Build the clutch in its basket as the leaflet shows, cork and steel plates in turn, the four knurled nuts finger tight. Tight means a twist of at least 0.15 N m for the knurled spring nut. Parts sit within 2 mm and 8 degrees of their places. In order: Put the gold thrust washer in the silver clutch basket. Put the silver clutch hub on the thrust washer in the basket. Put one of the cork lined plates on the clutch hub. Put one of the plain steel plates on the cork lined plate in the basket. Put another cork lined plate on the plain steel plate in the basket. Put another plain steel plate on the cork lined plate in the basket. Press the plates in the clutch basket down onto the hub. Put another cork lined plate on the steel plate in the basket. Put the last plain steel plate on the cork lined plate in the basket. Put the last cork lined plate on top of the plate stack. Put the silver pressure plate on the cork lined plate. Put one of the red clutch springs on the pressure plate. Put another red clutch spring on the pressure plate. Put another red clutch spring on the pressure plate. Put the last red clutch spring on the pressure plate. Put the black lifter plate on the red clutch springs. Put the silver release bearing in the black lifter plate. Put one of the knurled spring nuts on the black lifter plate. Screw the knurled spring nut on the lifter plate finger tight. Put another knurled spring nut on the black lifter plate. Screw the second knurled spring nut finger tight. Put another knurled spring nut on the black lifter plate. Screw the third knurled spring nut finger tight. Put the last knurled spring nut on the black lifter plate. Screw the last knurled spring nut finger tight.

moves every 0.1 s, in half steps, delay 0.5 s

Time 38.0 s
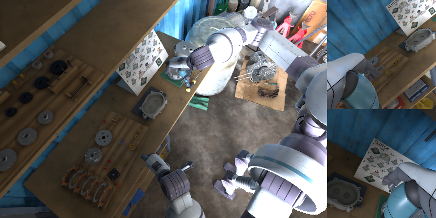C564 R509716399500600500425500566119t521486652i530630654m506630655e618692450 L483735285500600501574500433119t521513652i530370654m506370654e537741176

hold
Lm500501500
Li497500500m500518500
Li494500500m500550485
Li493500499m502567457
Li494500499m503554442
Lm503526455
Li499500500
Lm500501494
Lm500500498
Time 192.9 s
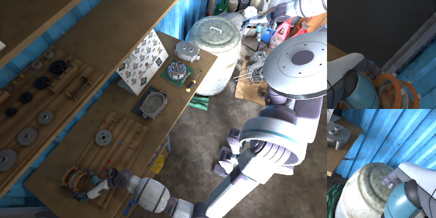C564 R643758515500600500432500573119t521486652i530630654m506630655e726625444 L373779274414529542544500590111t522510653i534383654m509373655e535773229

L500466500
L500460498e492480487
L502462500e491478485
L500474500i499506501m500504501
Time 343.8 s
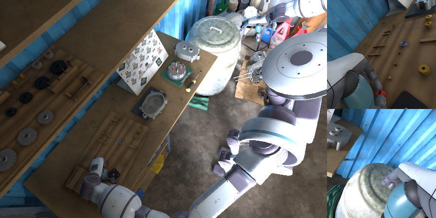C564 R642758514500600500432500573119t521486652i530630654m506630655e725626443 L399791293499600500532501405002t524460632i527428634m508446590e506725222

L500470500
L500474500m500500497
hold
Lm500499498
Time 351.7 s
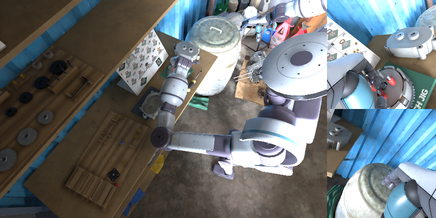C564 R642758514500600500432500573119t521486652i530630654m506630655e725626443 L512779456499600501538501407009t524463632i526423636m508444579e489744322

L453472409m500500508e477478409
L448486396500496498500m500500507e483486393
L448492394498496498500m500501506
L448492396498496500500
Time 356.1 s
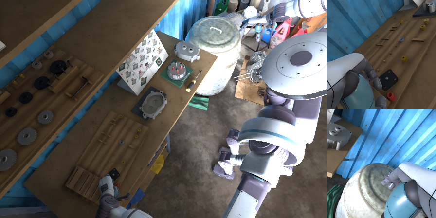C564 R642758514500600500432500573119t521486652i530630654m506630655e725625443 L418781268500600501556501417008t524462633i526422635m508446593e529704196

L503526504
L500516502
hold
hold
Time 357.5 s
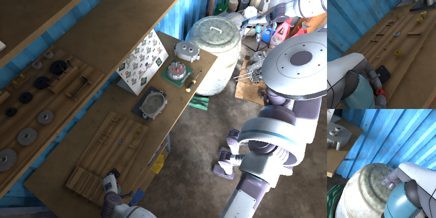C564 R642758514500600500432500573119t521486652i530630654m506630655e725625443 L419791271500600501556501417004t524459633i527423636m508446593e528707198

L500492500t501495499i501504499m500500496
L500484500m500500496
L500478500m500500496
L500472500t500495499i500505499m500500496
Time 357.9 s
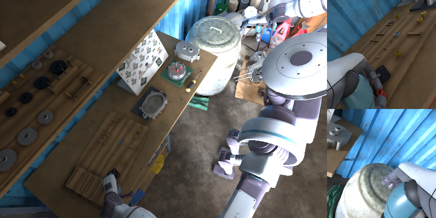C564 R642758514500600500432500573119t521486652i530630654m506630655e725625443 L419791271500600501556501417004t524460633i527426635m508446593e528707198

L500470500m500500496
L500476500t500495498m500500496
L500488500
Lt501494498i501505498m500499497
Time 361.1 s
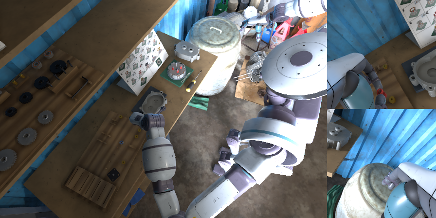C564 R642758514500600500432500573119t521486652i530630654m506630655e725626443 L456762350500600501588501453002t524458633i527427636m509444579e502722226

L550500607500486500500e473528639
L550500607500484500500e479520640
L548500605498484500500e485514641
L550500607498486502500e486492637
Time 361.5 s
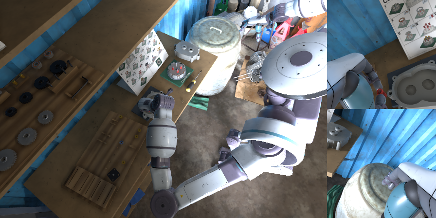C564 R642758514500600500432500573119t521486652i530630654m506630655e725626443 L467762375500600501593501464002t524458633i527427636m509444579e490730250

L550500609500486502500e483454629
L550498607500486500500e482422625
L550498605500484500500e488412626
L550500605500482500500e499410628
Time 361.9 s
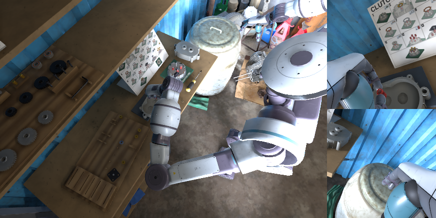C564 R642758514501600500432500573119t521486652i530630654m506630655e725626443 L476762394500600501596500473002t524458633i527427636m509444579e484735278

L548500607502482500500e509406628
L548502607502482500500e522406630
L550504605500478500500e537410634
L550504605500478500500e548412631
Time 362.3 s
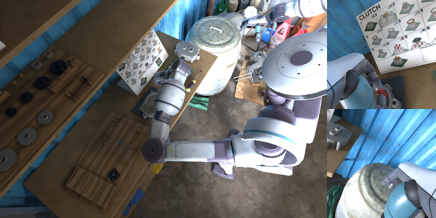C564 R642758514501600500432500573119t521486652i530630654m506630655e725626443 L488762419500600500599500485001t524458633i527427636m509444579e481728306

L547508603502484500500e557434624
L544514598502490500500e555490602
L536520577502494500500e547526577
L524524553
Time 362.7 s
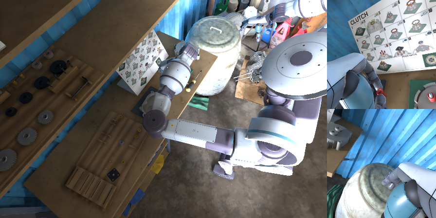C564 R642758514501600500432500573119t521486652i530630654m506630655e725626443 L498762441499600500600501498001t524458633i527427636m509444579e483709333

L511516524
hold
L500500498
hold
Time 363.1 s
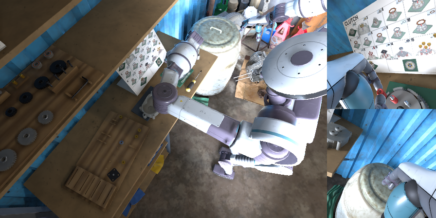C564 R642758514500600500432500573119t521486652i530630654m506630655e725626443 L508764462499600500599501511001t524458633i527427636m509444579e494697358

L500502500500498500500
L500508500
L500514500
L500518500
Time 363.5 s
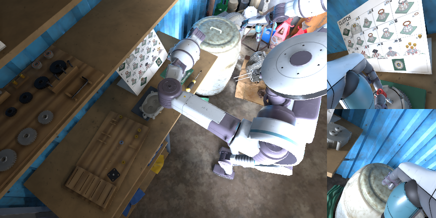C564 R642758514500600500432500573119t521486652i530630654m506630655e725625443 L511768469500600500599500512001t524458633i527427636m509444579e498701365

L500518500
L500520500
L500522500
L500526500
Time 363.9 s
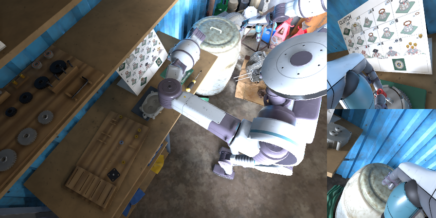C564 R642758514500600500432500573119t521486652i530630654m506630655e725626443 L511768469499600500599500513001t524458633i527427636m509444579e498702365

L500528500
L500528500
L500526500e502508502
L500516500
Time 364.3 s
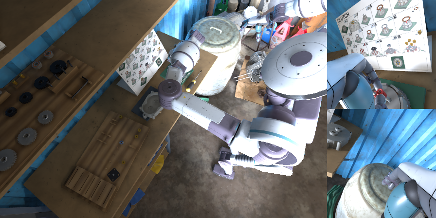C564 R642758514500600500432500573119t521486652i530630654m506630655e725626443 L511772469499600500599501513001t524458633i527427636m509444579e499704365

hold
hold
Lt500498499i500503499
Lt501500500i500501500
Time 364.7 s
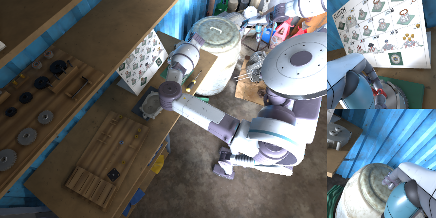C564 R642758514500600500432500573119t521486652i530630654m506630655e725626443 L511778469500600500599500513001t524458633i527427636m509444579e499707365

Lt500501500i500499500
hold
Lt500501500i500499500
L500502500i500499500
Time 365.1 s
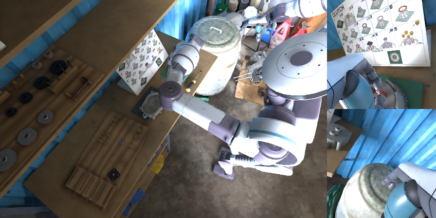C564 R642758514500600500432500573119t521486652i530630654m506630655e725626443 L511779469499600500599501513001t524458633i527427636m509444579e499708365

Lt500504500i500496500
hold
Lt500502500
hold
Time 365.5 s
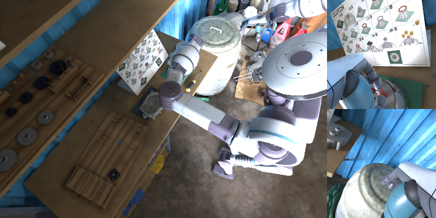C564 R642758514500600500432500573119t521486652i530630654m506630655e725626443 L511779469499600500599501513004t524459634i527426636m509444579e499708365

L500490500t500499500
L500468500i500501500
L494450491i499500500m500500501
L487444476500502500500m500501507e479464473
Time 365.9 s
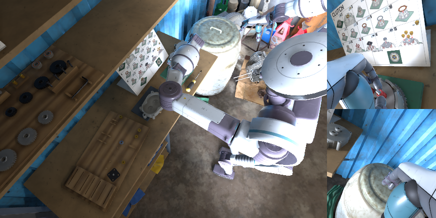C564 R642758514500600500432500573119t521486652i530630654m506630655e725626443 L511780469499600500599501513007t524461633i527423636m509444579e499708366

L475452450500504500500m500502509e464464450
L460464424498506500500m500502509e451472422
L448480406498508498500m500500507e446482402
L445488400500514498500m500499505e445484388
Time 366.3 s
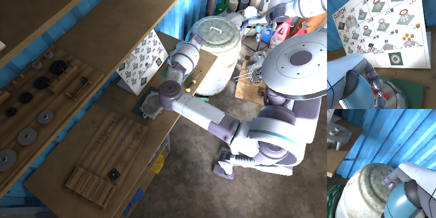C564 R642758514500600500432500573119t521486652i530630654m506630655e725626443 L511775469499600500599501513008t524462633i527422636m509444579e499707365

L445492400500518498500e447484379
L447496400498520500500e455486378
L447494400498518500500m500500501e464486379
L447494400500516498500e471486377
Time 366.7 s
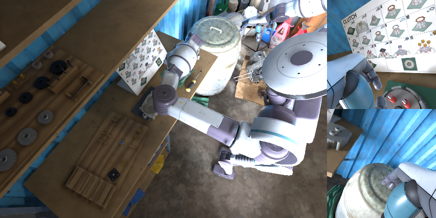C564 R642758514500600500432500573119t521486652i530630654m506630655e725626443 L505767457499600500600501509007t524462633i526422636m509447588e492700356

L447500400500514498500e477492374
L447500400500514500500e485492375
Re496498501 L447500400500514500500e491492374
L447500400500512498500e499492372
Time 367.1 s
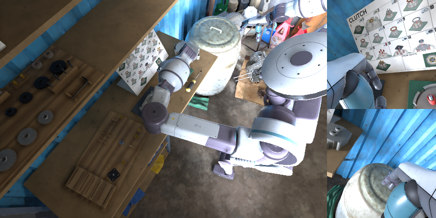C564 R642758514500600500432500573119t521486652i530630654m506630655e725626443 L494765436499600500600501496008t524462633i526422636m509446592e481697331

L447500400500512498500e505496373
L446498402500512500500e512494374
L447502400498512500500e518498377
L445498400500512500500e528496373
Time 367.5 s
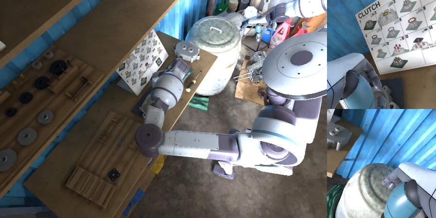C564 R642758514500600500432500573119t521486652i530630654m506630655e726626443 L483765416499600500599501486008t524462633i526422636m509446593e476694305

L447500400500514498500e534498376
L448500402500514498500e539500381
L449502400500512500500e544504386
L447500400500512500500e549502389
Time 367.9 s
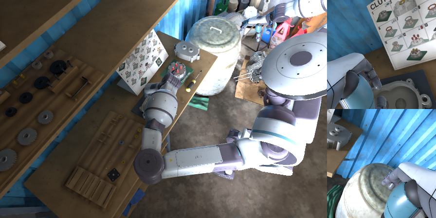C564 R642758514500600500432500573119t521486652i530630654m506630655e724625443 L472765395499600500597501477008t524462633i526422636m509446593e477693279

L447500400500512500500e552500397
L445500400502512500500e556502404
L446498402502512500500e557502410
L447500400500512500500e557504421
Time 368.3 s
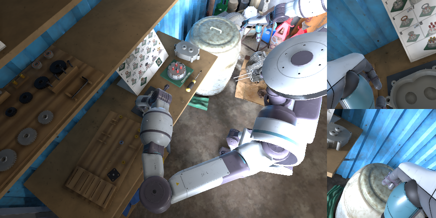C564 R642758514500600500432500573119t521486652i530630654m506630655e725626443 L461765375500600500595500467008t524462633i526422636m509446593e484693253

L447500400500512500500e557502424
L447500400500512500500
L447502400500514500500
L448500402500514500500
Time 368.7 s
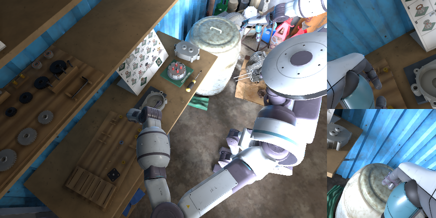C564 R642758514500600500432500573119t521486652i530630654m506630655e725626443 L449765354499600500591501459008t524462633i526422636m509446593e494693232

L447506400500514500500
L448508402500514500500
L448510402500516500500e537500467
L448514402500518500500e530498474
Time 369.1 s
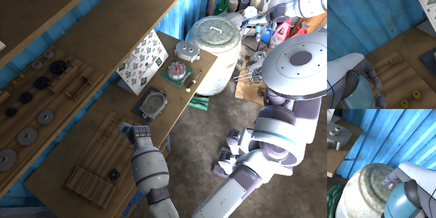C564 R642758514500600500432500573119t521486652i530630654m506630655e725625443 L439765333499600500587500451008t524462633i526422636m509446593e506694216

L446518402502518500500
L448528404500516500500
L451538409500514500500
L457552418500512500500
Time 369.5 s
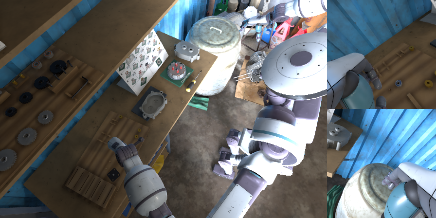C564 R642758514500600500432500573119t521486652i530630654m506630655e725625443 L427766313499600500581500442008t524462633i526422636m509446593e516696206

L466558437500510500500
L479556463498508502500
L491542485498506502500
L499520496
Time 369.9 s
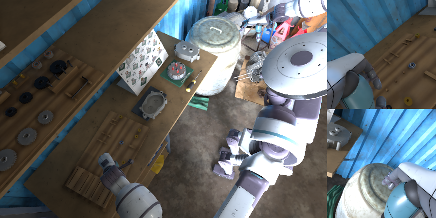C564 R642758514500600500432500573119t521486652i530630654m506630655e725626443 L416770293499600500573501432008t524462633i526422636m509446593e521696202

L500504500500500500500
hold
hold
L503516508i500501499
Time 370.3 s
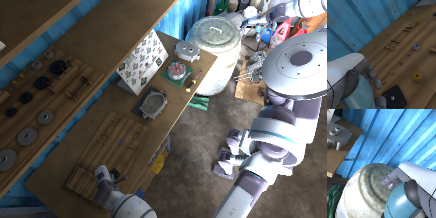C564 R642758514500600500432500573119t521486652i530630654m506630655e725626443 L410782281499600500569501427008t524462633i526422636m509446593e520699203

L504530513t501497499i501504499m500500499
L506538513t500499500i500502500m500499500e489500508
L504532509t500499499i500501499m500499500
L503528506t500499500i500499500m500500501
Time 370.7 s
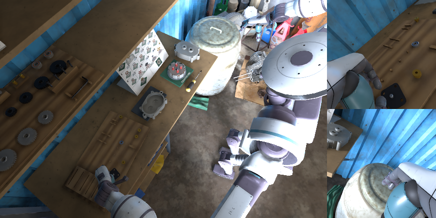C564 R642758514500600500432500573119t521486652i530630654m506630655e725626443 L410783281499600501568501427008t524462633i526422636m509446593e520699203

L502526502
L500516500
hold
hold
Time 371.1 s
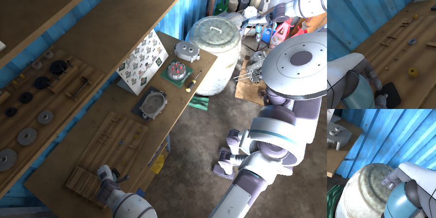C564 R642758514500600500432500573119t521486652i530630654m506630655e725625443 L411788283500600500568501427005t524460633i527424635m509446592e518700204

hold
Lt500497500i500503500
Lt500495500i500504500
Li500504500
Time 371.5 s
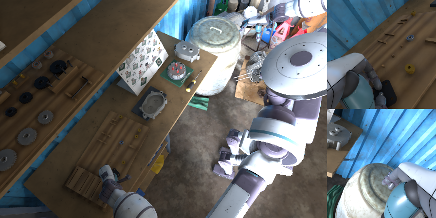C564 R642758514500600500432500573119t521486652i530630654m506630655e725625443 L411793284499600501568501427004t524460633i527424635m509446593e517700205

Lt500497500i501504500
Lt500502500i501504501
Li501504501
Li500504500
Lt500499500i499500500
L500502498t500496499i500502499m500500498
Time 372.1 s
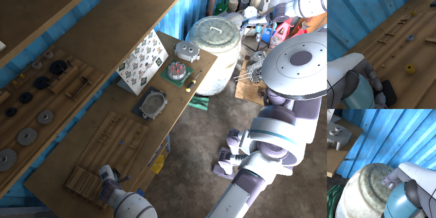C564 R642758514500600500432500573119t521486652i530630654m506630655e725625443 L411793284499600501568501427000t524456633i527427635m509446593e517700205

Li500502499m500500496
L500498498t500496499
L500494500i500503499m500500496
L500486500m500500496
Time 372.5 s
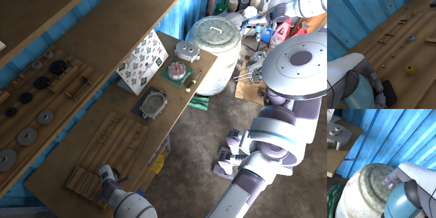C564 R642758514500600500432500573119t521486652i530630654m506630655e725625443 L411793284499600501568501427000t524457633i528431636m509446593e517700205

L500478500t501496498i501504498m500500496
L500472500m500500496
L500468500t501497499m500500496
L500472500t500496499
Lt500495498i500505498m500500497
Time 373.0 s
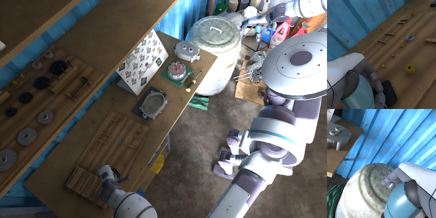C564 R642758514500600500432500573119t521486652i530630654m506630655e725625443 L411792284499600500568501427000t524455633i527432635m509446589e517700205

Li501505497m500499497
Lt501494497i501506497
Lt501493496i501507496m500499498
L501488504
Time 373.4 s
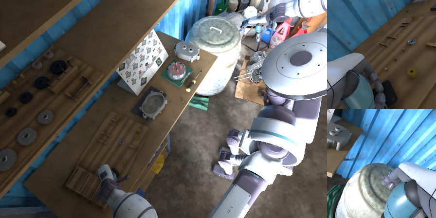C564 R642758514500600500432500573119t521486652i530630654m506630655e725625443 L411787284499600500568501427000t524455633i528432635m509445584e518699204

L503466508
L512444522m500500499
L526432544500498500500
L537432568
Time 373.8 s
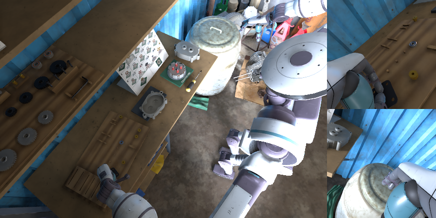C564 R642758514500600500432500573119t521486652i530630654m506630655e725625443 L411786284499600500568501427000t524455634i527432636m509445580e519699204

L546444583500498500500
L551458592500496500500e489486508
L554470598e484486513
L555478600500498498500e475488521
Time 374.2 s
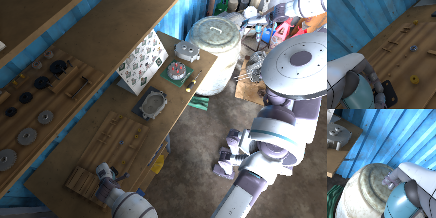C564 R642758514500600500432500573119t521486652i530630654m506630655e725625443 L412780286499600501568501427000t524455634i527432636m509444579e520698203

L557486601500498498500
L555488602500496500500
L557492601
L555494602500498500500e459490540
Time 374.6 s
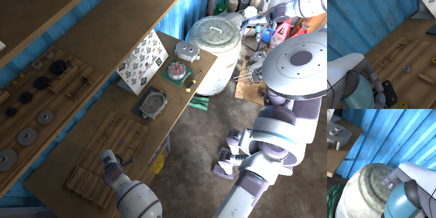C564 R642758514500600500432500573119t521486652i530630654m506630655e725625443 L420769299499600501570501428000t524455634i527432636m509444578e520696203

Re500500500 L555498602
L555498602500498500500
L557498601
L559502601500498500500
